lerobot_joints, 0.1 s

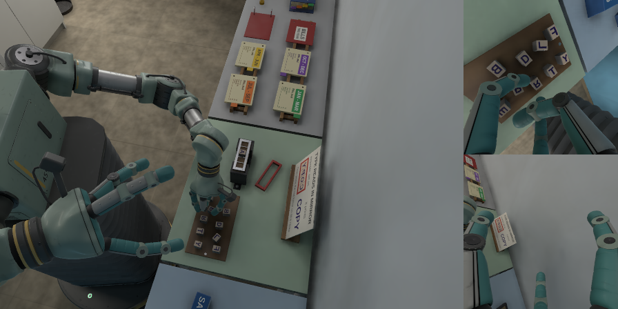R joints 2 113 38 140 -121 43 -54, 431 -220 528, 88 43 -20, 47 -82 32, 142, tips 0 -82 147, 71 41 147, -71 41 147. L joints 61 13 -65 91 -134 102 -69, 466 -76 64, -13 -45 -88, -24 -85 47, 39, tips 0 -28 102, 24 -13 146, -23 -13 146. Torso joints 349. Camera 526 -412 959, 3 51 -86, 100 -6 0
{"right_j1.pos": 1.6, "right_j2.pos": 113.3, "right_j3.pos": 37.8, "right_j4.pos": 139.8, "right_j5.pos": -120.7, "right_j6.pos": 43.0, "right_j7.pos": -53.8, "right_grip.pos": 100, "right_thumb_x.pos": 0.0, "right_thumb_y.pos": -81.8, "right_thumb_z.pos": 146.7, "right_index_x.pos": 70.7, "right_index_y.pos": 40.8, "right_index_z.pos": 146.7, "right_middle_x.pos": -70.7, "right_middle_y.pos": 40.8, "right_middle_z.pos": 146.7, "left_j1.pos": 61.1, "left_j2.pos": 12.7, "left_j3.pos": -64.5, "left_j4.pos": 90.6, "left_j5.pos": -133.8, "left_j6.pos": 101.7, "left_j7.pos": -68.9, "left_grip.pos": 27, "left_thumb_x.pos": 0.0, "left_thumb_y.pos": -28.4, "left_thumb_z.pos": 102.3, "left_index_x.pos": 23.5, "left_index_y.pos": -13.5, "left_index_z.pos": 146.3, "left_middle_x.pos": -23.0, "left_middle_y.pos": -13.0, "left_middle_z.pos": 146.3, "t1.pos": 349.4}

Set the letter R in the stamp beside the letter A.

{"right_j1.pos": 1.6, "right_j2.pos": 113.3, "right_j3.pos": 37.8, "right_j4.pos": 139.8, "right_j5.pos": -120.7, "right_j6.pos": 43.0, "right_j7.pos": -53.8, "right_grip.pos": 100, "right_thumb_x.pos": 0.0, "right_thumb_y.pos": -81.8, "right_thumb_z.pos": 146.7, "right_index_x.pos": 70.7, "right_index_y.pos": 40.8, "right_index_z.pos": 146.8, "right_middle_x.pos": -70.7, "right_middle_y.pos": 40.8, "right_middle_z.pos": 146.8, "left_j1.pos": 60.8, "left_j2.pos": 12.3, "left_j3.pos": -64.7, "left_j4.pos": 90.5, "left_j5.pos": -134.1, "left_j6.pos": 101.4, "left_j7.pos": -68.6, "left_grip.pos": 27, "left_thumb_x.pos": 0.0, "left_thumb_y.pos": -28.3, "left_thumb_z.pos": 102.0, "left_index_x.pos": 22.8, "left_index_y.pos": -13.4, "left_index_z.pos": 146.1, "left_middle_x.pos": -22.8, "left_middle_y.pos": -13.0, "left_middle_z.pos": 146.4, "t1.pos": 349.4}
